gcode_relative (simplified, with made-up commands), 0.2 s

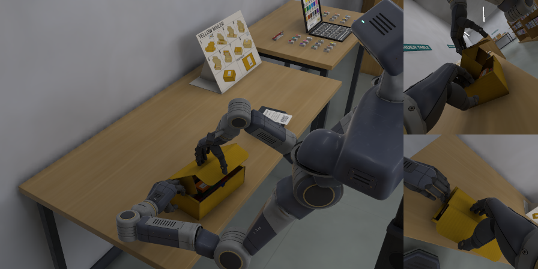R 479 84 165, -15 -1 -99, 99 0 -15, 85, tips 15 -4 124, 21 95 125, 4 97 125, -13 98 122, -28 98 106. L 525 196 70, 13 -67 -73, -13 72 -68, 31, tips 15 -24 124, 21 -71 126, 4 -70 125, -13 -71 122, -27 -73 109. Base. Camera -209 944 1040, 53 -63 -57, -76 -65 1

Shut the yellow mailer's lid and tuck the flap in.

T1 G91 G1 X14.1 Y-0.8 Z-13.6 A0.0 B-1.1 C0.0 S84.3
T2 G91 G1 X0.0 Y0.0 Z0.0 A0.0 B0.0 C0.0 S16.4
T2 M100 (index) 0.3 1.6 -1.0
